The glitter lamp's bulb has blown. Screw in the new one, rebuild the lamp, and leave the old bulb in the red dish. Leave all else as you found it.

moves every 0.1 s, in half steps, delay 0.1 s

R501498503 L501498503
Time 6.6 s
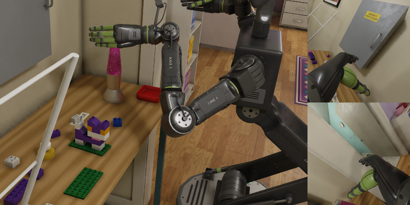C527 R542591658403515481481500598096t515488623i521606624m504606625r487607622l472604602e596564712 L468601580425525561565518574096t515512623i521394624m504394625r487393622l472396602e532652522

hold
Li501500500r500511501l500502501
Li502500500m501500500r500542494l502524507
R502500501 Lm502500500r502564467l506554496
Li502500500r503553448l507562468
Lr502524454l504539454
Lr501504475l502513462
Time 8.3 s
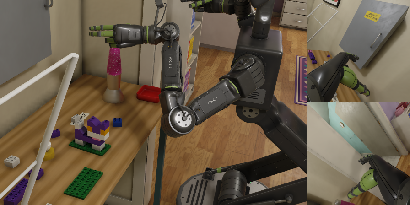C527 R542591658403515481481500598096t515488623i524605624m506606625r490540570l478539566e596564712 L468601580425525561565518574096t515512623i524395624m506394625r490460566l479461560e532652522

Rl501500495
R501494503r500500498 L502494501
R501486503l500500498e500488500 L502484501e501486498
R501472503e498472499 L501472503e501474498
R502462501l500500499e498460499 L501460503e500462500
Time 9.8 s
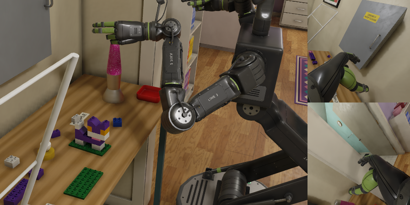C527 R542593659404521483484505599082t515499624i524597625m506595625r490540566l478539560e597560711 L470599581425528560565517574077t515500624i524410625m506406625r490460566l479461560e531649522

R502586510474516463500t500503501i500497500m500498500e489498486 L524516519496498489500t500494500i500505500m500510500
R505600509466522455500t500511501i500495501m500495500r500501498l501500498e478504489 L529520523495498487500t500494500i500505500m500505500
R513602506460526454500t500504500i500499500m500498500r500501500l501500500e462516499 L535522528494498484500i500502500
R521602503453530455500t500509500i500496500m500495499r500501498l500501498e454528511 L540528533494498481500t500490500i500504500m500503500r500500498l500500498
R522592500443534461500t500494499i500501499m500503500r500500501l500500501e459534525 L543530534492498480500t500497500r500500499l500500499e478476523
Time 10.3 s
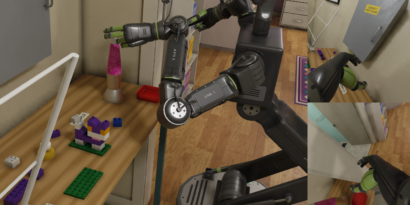C527 R545621660415552490513539591070t515506625i524592626m506590625r490541565l479539559e589563710 L478606587428540557566512575060t515490624i524415625m506415625r490460566l479461560e526647528

R523576494434540470500 L547528536492498480500t500490499i499507500m500507499r500499498l500500498e488440492
R519558489428542478500e477552556 L547528536494498481500t500504500i500499500m500499500r500500501l500500501e503398466
R512540484425544486500t500497500e489560568 L547530532494496479500e511380463
R504526482420544490500e506562574 L542528527494498479500e512392479
R497514483419544492500e522566578 L537526525495498482500e510414494
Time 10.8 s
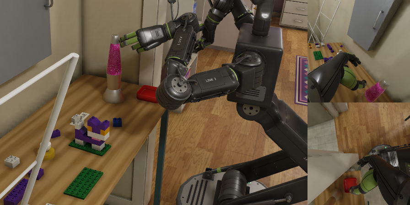C527 R548636656421559483551579534078t515500625i524593625m506594625r490540566l479539560e585576725 L490615596435556552565505576059t515490624i524416625m506416625r490460566l479461560e526622523

R496508485418540485500e532576580 L530522521496498485500e505434504
R495506487419534478500 L526518519497500488500e502454510
R497508488418528471500 L521512517496500489500e499464511
R500514487419522465500 L516510512497500492500e499474511
R500516487418518462500 L510504507e501484507
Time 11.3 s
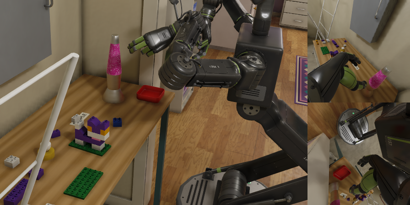C527 R548639651426557464567560457078t515500625i524593625m506594625r490540566l479539560e595600744 L497621600441564549564500577060t515490624i524416625m506416625r490460566l479461560e527610525

R498520481419514461500 Le501494503
R493522474419518461500 L500500500
R484522468422524460500 L500500500
R477522464425532457500
R472524462432538453500
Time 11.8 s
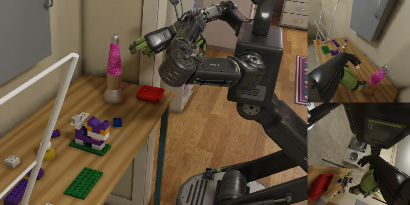C527 R545645643435546439562486423078t515500625i524593625m506594625r490540566l479539560e603624751 L498621601441564549564500577060t515490624i524416625m506416625r490460566l479461560e527609526

R469524458436540449500
R466522455441538442500
R467520453444538437500
R467516453445536435500
R468516456446536433500
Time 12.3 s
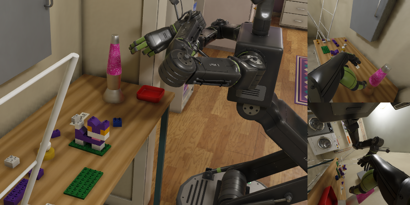C527 R536652632438548438506424435078t515500625i524593625m506594625r490540566l479539560e596650746 L497621601441564549564500577060t515490624i524416625m506416625r490460566l479461560e527609526

R467516459447536434500
R466518465449538435500
R466522474452544434500
R471520486456544439500
R479516492463542448500e493576419
